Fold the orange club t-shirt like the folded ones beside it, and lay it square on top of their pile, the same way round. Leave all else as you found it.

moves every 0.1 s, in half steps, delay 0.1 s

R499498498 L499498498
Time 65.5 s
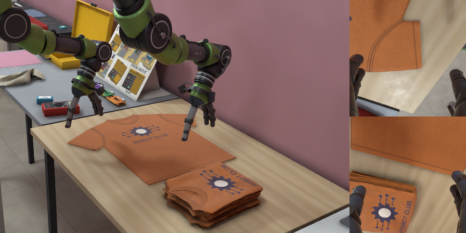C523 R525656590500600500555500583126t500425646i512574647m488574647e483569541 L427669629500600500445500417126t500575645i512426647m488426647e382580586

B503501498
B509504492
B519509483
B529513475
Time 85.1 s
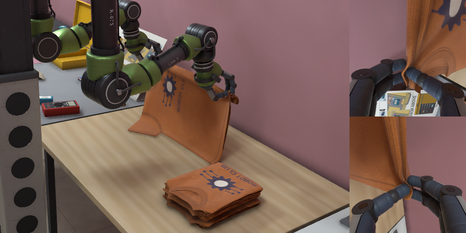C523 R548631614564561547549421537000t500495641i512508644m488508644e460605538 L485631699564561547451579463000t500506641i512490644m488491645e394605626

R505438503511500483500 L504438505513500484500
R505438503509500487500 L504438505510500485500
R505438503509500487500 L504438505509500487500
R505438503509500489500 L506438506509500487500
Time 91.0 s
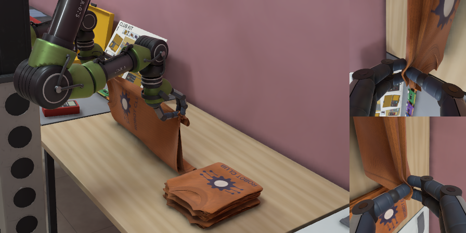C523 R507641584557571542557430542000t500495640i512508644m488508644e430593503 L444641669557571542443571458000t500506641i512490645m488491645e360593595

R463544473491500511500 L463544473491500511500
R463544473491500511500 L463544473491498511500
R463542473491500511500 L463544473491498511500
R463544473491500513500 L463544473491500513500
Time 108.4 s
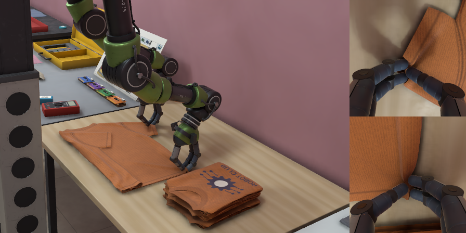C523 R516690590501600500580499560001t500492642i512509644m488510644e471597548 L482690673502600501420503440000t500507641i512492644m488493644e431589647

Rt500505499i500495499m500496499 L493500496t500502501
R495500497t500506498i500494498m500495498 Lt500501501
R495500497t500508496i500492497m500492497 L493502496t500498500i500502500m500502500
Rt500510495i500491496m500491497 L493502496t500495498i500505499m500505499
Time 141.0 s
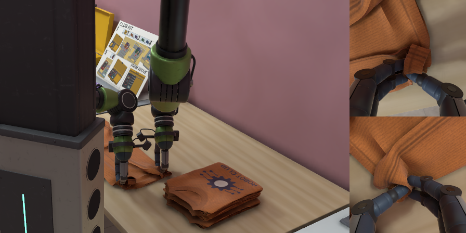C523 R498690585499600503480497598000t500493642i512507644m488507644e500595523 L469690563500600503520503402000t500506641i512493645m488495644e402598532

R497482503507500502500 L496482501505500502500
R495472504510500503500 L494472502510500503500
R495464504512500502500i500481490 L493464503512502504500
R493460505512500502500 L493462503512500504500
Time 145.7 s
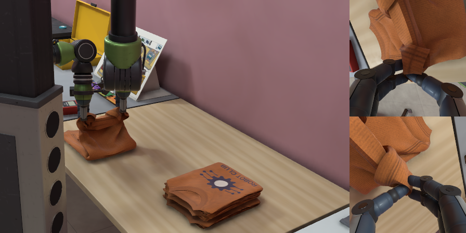C523 R459662639492591540481460590000t500493642i512507644m488507644e470598545 L429662617492591540518541410000t500505641i512493645m488495644e358598565

hold
hold
hold
hold
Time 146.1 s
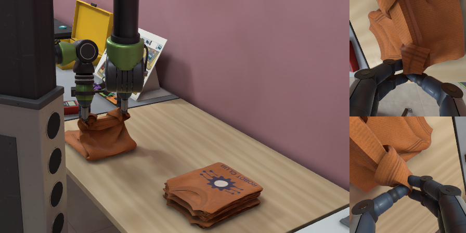C523 R460662637492591540482459589000t500493642i512507644m488507644e470598545 L431662615491591540518541411000t500505641i512493645m488495644e358598565

hold
hold
hold
hold
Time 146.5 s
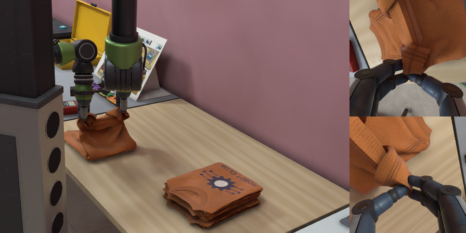C523 R459662638492591540482459589000t500493642i512507644m488507644e470598546 L430662616492591540518541411000t500505641i512493645m488495644e358598565

hold
hold
hold
hold
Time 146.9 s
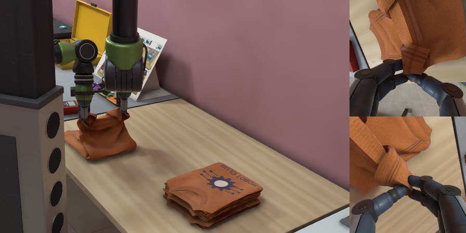C523 R460662638492591540482459589000t500493642i512507644m488507644e470598546 L430662616491591540518541411000t500505641i512493645m488495644e358598565

hold
R496500500 L496500500
R493504505497500499500 L493504505497500499500
R487510511496500500500 L487510511496500500500
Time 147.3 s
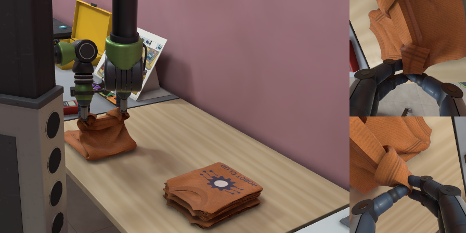C523 R459662638492591540482459589000t500493642i512507644m488507644e470598546 L430662616491591540518541411000t500505641i512493645m488495644e358598565

R482514520493500498500 L481514518493500498500
R477518524491500499500 L475520525491500499500
R474522527490500497500 L472522528490500497500
R472524528490500497500 L473524530490500497500
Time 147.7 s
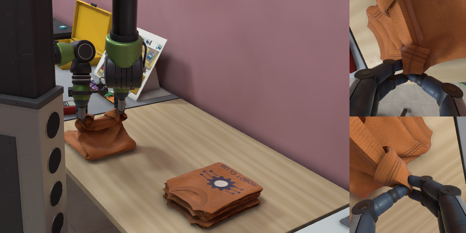C523 R457665641493593536481463591000t500493642i512507644m488507644e469598551 L427665619492593536518537409000t500505641i512493645m488495644e358598565

R473524530490500497500 L473526530490500497500
R474526527489500498500 L475526529490500497500
R475526529489500498500 L474528527489500498500
R477528528487500499500 L474528527488500496500
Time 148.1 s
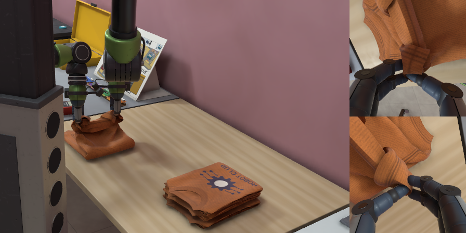C523 R452669646494595531481469593000t500493642i512507644m488507644e468597560 L423669624494595531519532407000t500505641i512493645m488495644e360598565

R477528528487500499500 L474530527486500497500
R476530527486500497500 L477530528486500497500
R476530527486500497500 L478532526486500497500
R476532527486500497500 L478532526486500497500
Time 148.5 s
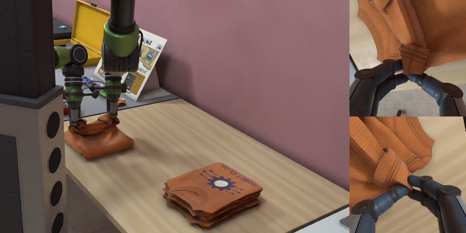C523 R449674651495597524481476595000t500493642i512507644m488507644e465594571 L419674629495597523520524405000t500505641i512493645m488495644e363598568

R478532526486500497500 L478534526486500497500
R480532525486500497500 L480532525487500499500
R483528522489500498500 L483530522489500498500
R487522516491500499500 L487524516491500499500
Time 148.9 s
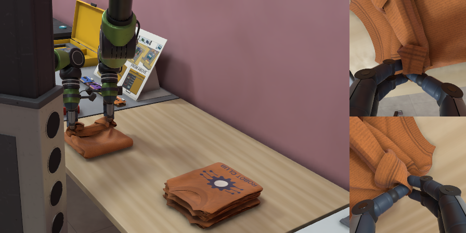C523 R445680655497599516480484597000t500493642i512507644m488507644e461588584 L416680633497599516520516403000t500505641i512493645m488495644e366598572

R491516510493500498500 L491518510493500498500
L493510505
hold
hold
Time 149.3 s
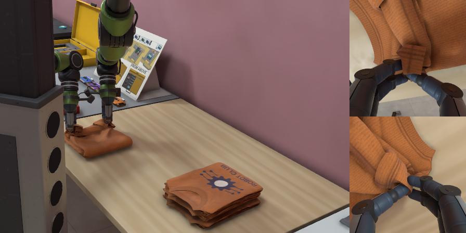C523 R444683657498599512480488597000t500493642i512507644m488507644e459582594 L414683635498599512520512403000t500505641i512493645m488495644e368598576

hold
hold
hold
hold
R499498498
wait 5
R500500496 L501500497
R502502495 L502502495
R503504492498500501500 L503504492498502501500
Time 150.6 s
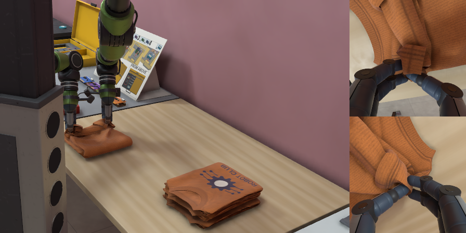C523 R444683657498599512480488597000t500493642i512507644m488507644e458581595 L414683635498599512520512403000t500505641i512493645m488495644e368598576

R503506492 L503506492497502499500
R503506490 L503506492
R502504493497500499500 L502506493i500520490
Rt500516492i500486494m500487494 Lt500485492i500514493m500512494
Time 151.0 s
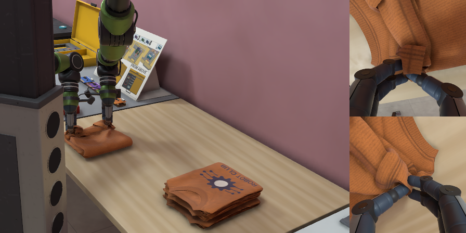C523 R444684656498599511480489597000t500493642i512507644m488507644e458581595 L415684634498599511519511402000t500505641i512493645m488495644e368598576

R499500498t500502499i500499499m500500499 L499500498t500499500i500501499m500499500
R498498501t500491503i500508502m500508502 Lt500510504i500493502m500490503
R499498503t500488504i500510502m500510503 L498498505t500513504i500491502m500488503
R497498503503500501500t500486504i500511502m500512503 L498498505t500516504i500489502m500487503
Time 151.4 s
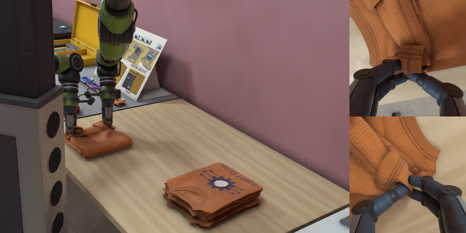C523 R444684656498599510480490598000t500492642i512509645m488508644e458580596 L415684634498599510519511402000t500507642i512491645m488493645e368598576

R498498505t500492502i500507501m500508501 L496498506t500507502i500494501m500494501
R498496505t500496500i500504500 L498498505t500505500i500495500m500495500
R498496505t500497500i500503500m500503500 L496498506503500501500t500504500i500496500m500496500
R498496505t500497500m500503500 L498498505t500505500
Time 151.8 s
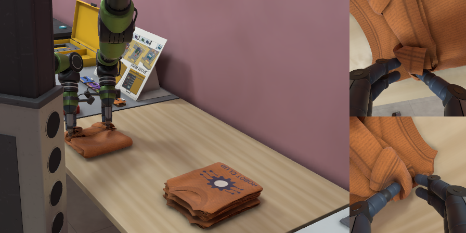C523 R444684657498599511480489597023t500480646i512519647m488519647e458579597 L414684635498599510519510402021t500520646i512482647m488482647e369598577

R498496505t500496500i500504500m500504500 L496498506t500506500i500497500m500496500
R496496506 L498498505t500505500i500497500
R498496505503500501500t500497500i500503500m500503500 L498496505t500505500i500497500m500497500
R497496503 L498496505
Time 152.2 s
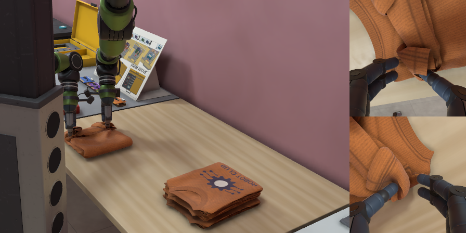C523 R443684658498599511480489597030t500476646i512523647m488523647e457578599 L414684636498599511519512403031t500526646i512478647m488477647e369598577

R499496503t500499500 L497496503503500501500
R497496503503500501500 L498498505504500500500
R496496506506500500500 L496496506507500502500t500499500
R492494512511500502500 L492494512510500503500t500497500
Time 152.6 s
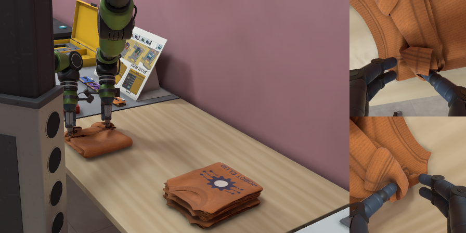C523 R443684659497599512480488597033t500474646i512524647m488524647e457578600 L413683637497599512519512403036t500529646i512476647m488476647e369598577

R489492517516500502500 L488490518514500503500
R485488523519500503500 L485488523519500503500
R484486526521500505500 L484488526521500505500
R482484526521500505500 L483486528523500504500
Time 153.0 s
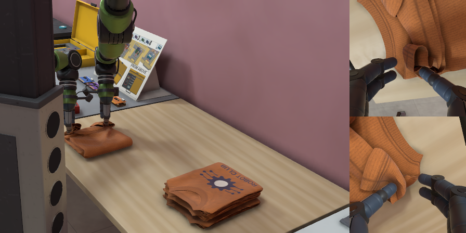C523 R441683662496598519481481596033t500474646i512524647m488525647e457580596 L412682640496598519519519404033t500526646i512476647m488476647e368598576

R482482526521500505500 L483484528521500505500
R480482527519500505500 L481482529520500503500
R480480527519500503500 L481480529519500503500
R482480526519500503500 L482478526519500503500
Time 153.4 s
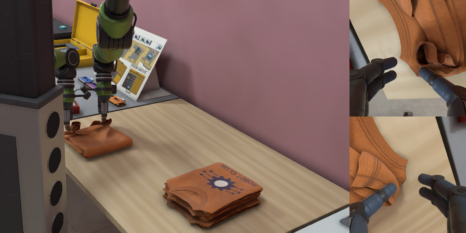C523 R438680667494595530481470593033t500474646i512524647m488525647e458583592 L409680645494595530518530407033t500526646i512476647m488476647e366598573

R483476524516500502500 L483476524517500504500
R489472517514500503500 L487474516514500503500
R491468510511500502500 L491470510511500502500
R497468503 L495466504
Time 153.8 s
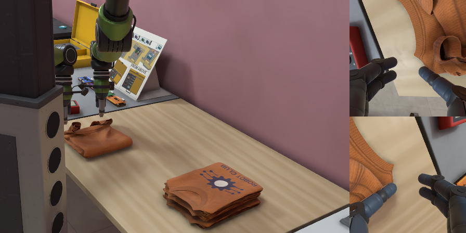C523 R435677672492592538482461590033t500474646i512524647m488525647e458585589 L406677649492592538518539410033t500526646i512476647m488476647e365598571

R498466501507500502500 L498466501507500502500
R500470500 L500470500
R499478498 L500478500
R499484498 L500486500
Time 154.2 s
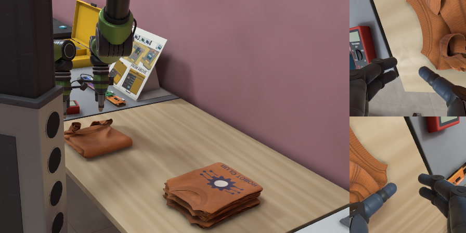C523 R435672672492590542482457589033t500474646i512524647m488525647e459587585 L405672650492590542517543411033t500526646i512476647m488476647e364598569

hold
hold
hold
hold
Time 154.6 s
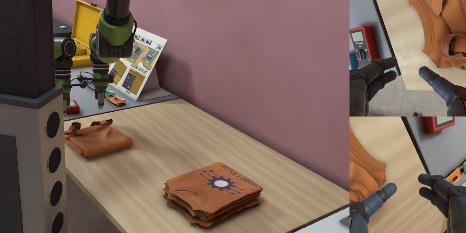C523 R435670672491590542482457588033t500474646i512524647m488525647e459588584 L405670651492590543517543412033t500526646i512476647m488476647e363598569

hold
hold
L503498497
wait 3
R504500494t500505500i500495500m500495500 L502498493t500496500i500505500m500505500
R506500489 L506498487t500495500i500506500m500506500
R513500478497500499500t500505500i500494500m500494500 L513500478498498501500t500495500
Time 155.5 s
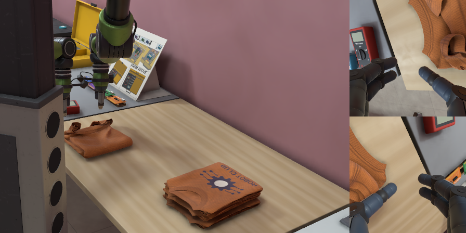C523 R435670672491590542482457588032t500475646i512524647m488524647e459588584 L406670650492590543517543412032t500525646i512476647m488476647e363598569

R517498467496500500500t500505500i500494500m500494500 L521500470496498500500t500495500i500506500m500506500
R523498459495500498500t500505500i500494500m500494500 L526500462t500495500i500506500m500506500
R527498453493500498500t500505500i500494500m500494500 L528500457493500498500t500495500i500506500m500506500
R530500450493500498500t500505500i500494500m500494500 L530500452493500498500t500495500i500506500m500506500
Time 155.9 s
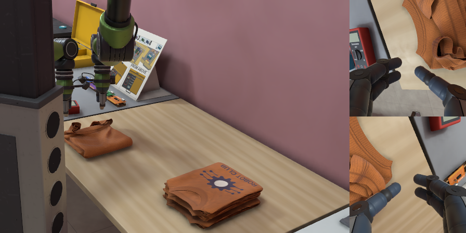C523 R437670668492591541482458589018t500482646i512516647m488517647e460590580 L408670647491591541518542411018t500519646i512483647m488484647e363598568

R532500449493500498500t500505500i500494500m500494500 L532500451491500499500t500495500i500506500m500506500
R532502451493500498500t500505500i500494500m500494500 L532502451491500499500t500495500i500506500m500506500
R532504451493500498500t500505500i500494500m500494500 L535502452490500497500t500495500i500506500m500506500
R534504450491500499500t500505500i500494500m500494500 L534504450490500497500t500495500i500506500m500506500
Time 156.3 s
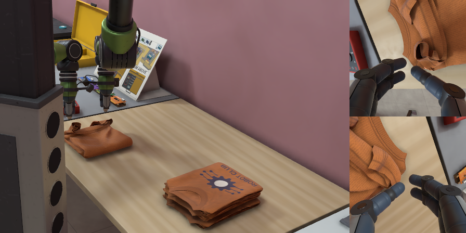C523 R442670660493593537482462591005t500488646i512510647m488510647e463593574 L413670639492592537518538409005t500513646i512490647m488490647e362598567

R536508449490500497500t500506500 L536506449490500497500t500495500
R539516446488500496500t500504498i500496498m500496498 L539514446488500496500t500497499i500503499m500504499
R539522446486500497500t500514493i500489494m500488494 L540522448486500497500t500487494i500511495m500511495
R534530455486500497500t500519489i500484492m500484492 L534530456486500497500t500480489i500516492m500516492
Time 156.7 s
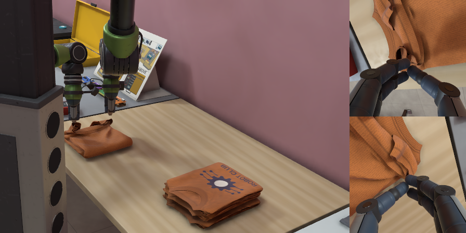C523 R448671653494594532481467593000t500493646i512504647m488505647e465595568 L419671631493594532519533407000t500507646i512496647m488496647e362598567

R524532467486500497500t500526483i500479488m500479488 L524534467486500497500t500475484i500520488m500520488
R512536482488500496500t500518489i500485492m500485492 L512536480488500496500t500485491i500512493m500512493
R505536491490500497500t500511494i500491496m500491496 L505536491490500495500t500492496i500507496m500507496
R501536497491500499500t500503499i500497499m500497499 L501536497492500497500t500498499i500503499m500503499
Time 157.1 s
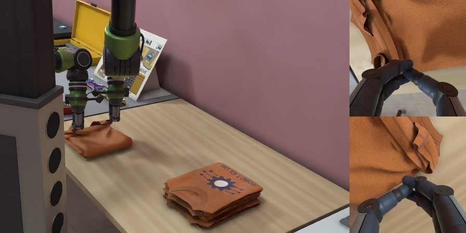C523 R452677646495597525481475595000t500499642i512500645m488500645e466595567 L423677625494597525519525405000t500501642i512499645m488500645e363598569

R501532497493500498500t500497502i500502501m500502501 L499534498493500498500t500503502i500499501m500498501
R499526498t500497501 L499526498t500503501i500499500
R499518498497500499500i500502500m500501500 L500518500i500499500m500499500
R497510499i500501500m500501500 L498510501
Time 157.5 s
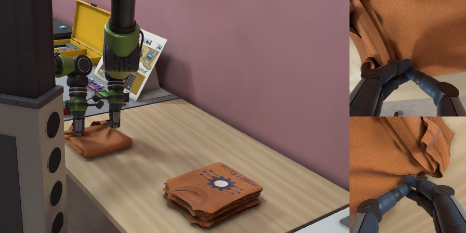C523 R452682646496598521481479596000t500496644i512502646m488503646e465593572 L424682625495598521520521404000t500504644i512497646m488497646e365598571

R495504504t500504498i500496498m500496498 L495506504i500501500m500501500
R490502513t500516491i500486493m500487493 L491502510t500490495i500510496m500510496
R487500516t500525483i500478487m500478487 L487500516t500479487i500519490m500519490
R482500520t500525482i500478487m500478487 L482500520t500474482i500523486m500523486
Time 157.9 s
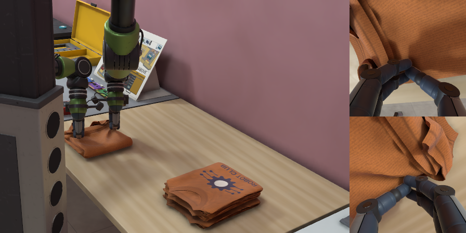C523 R452684647496598520481479596000t500497643i512502645m488502645e465593574 L423684626496598520520521404000t500504643i512498646m488498646e366598571

R483500522503500501500 L481500523
R480500525t500522485 L481500523t500477484
R481500523i500481488 L481500523503500501500t500478485
R481498523 L481500523
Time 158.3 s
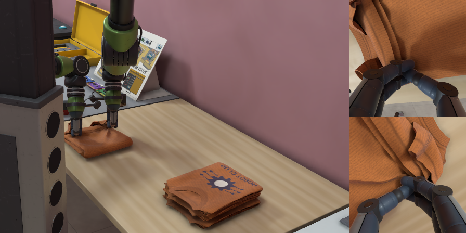C523 R449684650496598521481479596000t500501641i512498644m488498644e463591578 L420684629496598520520521404000t500500641i512502644m488502644e366598572

R481500523503500501500 L481500523504500500500i500519488
R481500523504500500500 L482500524507500502500
R481500523509500501500 L482500524509500501500
R481498523510500503500 L482500524510500503500
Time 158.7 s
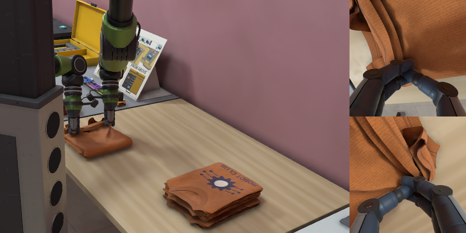C523 R446684654495597522481478596000t500501641i512498644m488498644e462589583 L417684633495597522519523405000t500500641i512502644m488502644e366598573

R481498523511500502500 L479500523510500503500
R480498525511500502500 L481500523510500503500
R480500525511500502500 L479500523510500503500
R482500524510500503500 L479500523511500502500
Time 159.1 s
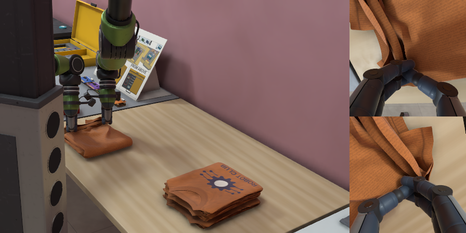C523 R443684659495596527481472594000t500501641i512498644m488498644e460588584 L414684637494596527519528406000t500500641i512502644m488502644e366598572

R481500523510500503500 L481500523511500502500
R481498523510500503500 L481498523511500502500
R481498523511500502500 L481498523511500502500
R483500522511500502500 L481498523511500502500
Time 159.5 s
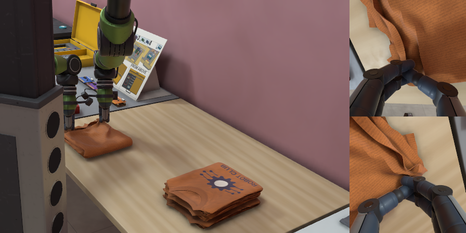C523 R440684663493594532481467592000t500501641i512498644m488498644e459586586 L411684642493594533519533408000t500500641i512502644m488502644e366598572

R483500522511500502500 L483500522511500502500
R482498520510500503500 L485498521510500503500
R482496520510500503500 L485498521510500503500
R482490520510500503500 L483492522510500503500
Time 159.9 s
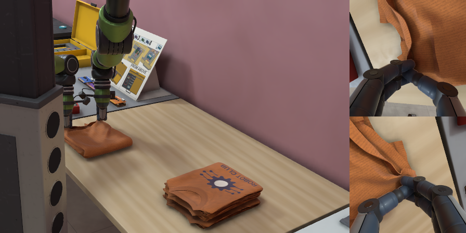C523 R437685667492592538482461590000t500501641i512498644m488498644e458585588 L408684645492592538518539410000t500500641i512502644m488502644e365598571

R484484519511500502500 L482484520510500503500
R487478516 L485476517510500503500
R491472510507498502500 L489472511
R494466507 L494466507
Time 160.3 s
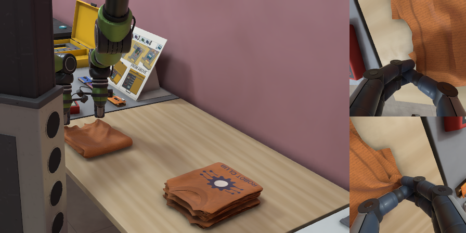C523 R434683670491590543482456588000t500501641i512498644m488498644e457585588 L405683649491590543518544412000t500500641i512502644m488502644e364598570

R495460504 L497462503
R497456503t500520487i500483490m500483490 L499458503i500518488m500518488
R498456501t500514491i500488493m500488493 L498456501
R500460500t500509495i500493496m500493496 L500460500t500483489i500514491m500514491
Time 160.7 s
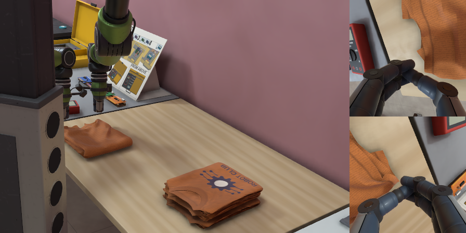C523 R433677672491589544482455587000t500501641i512498644m488498644e458587585 L404677650491589544518545412000t500500641i512502644m488502644e364598569

R499468498t500503498i500498499m500498499 L499468498t500488493i500509495m500509495
R501480497t500497501i500502501m500502501 L499480498t500494497i500504498m500504498
Rt500494502i500504502m500504502 Lt500501500i500500501m500500499
Lt500506503i500496502m500496502
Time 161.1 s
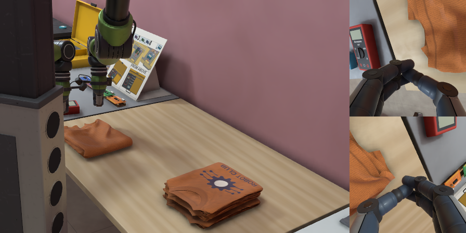C523 R433672672491589544482455587000t500499641i512500645m488500645e458588583 L404672650491589544518545412000t500500641i512501644m488501645e363598568

Ri500503501m500503501 Lt500506502
Ri500503501m500503501 Li500497501
R499498498t500496501i500504501m500504501 L501498497502500499500m500497501
Rt500495501 Li500497501
L501498497
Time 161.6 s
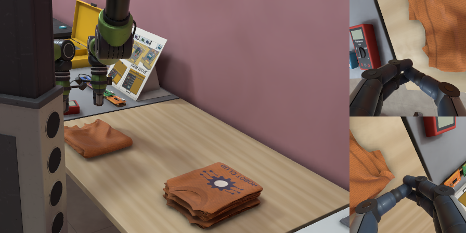C523 R433671672491589544482455587000t500498641i512502645m488502645e458588583 L404671651491589544518545413000t500503642i512499646m488499646e363598568

Rt500495502 Lt500505501
R502498495t500493502i500507502m500506502 L503500497t500507501i500494501m500494501
R505498491t500484503i500516503m500516503 L505500491t500516503i500484503m500484503
R511498483502502499500t500474503i500525503m500524503 L508500482t500526504i500474503m500473503
R515498473t500477502i500524501m500524501 L514498471t500524502i500476501m500476501
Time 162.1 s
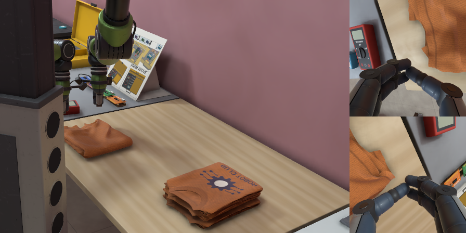C523 R433671671491589544482455587000t500491643i512507647m488507647e459588583 L405671650491589545518546413000t500509643i512493647m488494647e363598568

R521498460i500516500 L521498460503500501500t500515500
R527500449503500501500t500494500m500508499 L527498449t500506500i500493499m500493499
R532500445t500499500i500502499 L531500443t500501500m500498499
R537502440503500501500m500500499 L532500440
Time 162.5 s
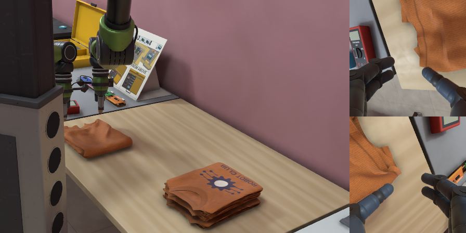C523 R436671666491589545482454587044t500469645i512530648m488529648e461591576 L407671645491589545518546413043t500531645i512471648m488471648e361598565

R537502440503500501500t500501501i500499500 L534502437502500499500t500499500i500500499
R538502438i500499500m500499500 L534502439m500501500
R536502439 L536502439503500501500t500499501i500501500
R536502439502500499500t500501500m500499500 L536504439
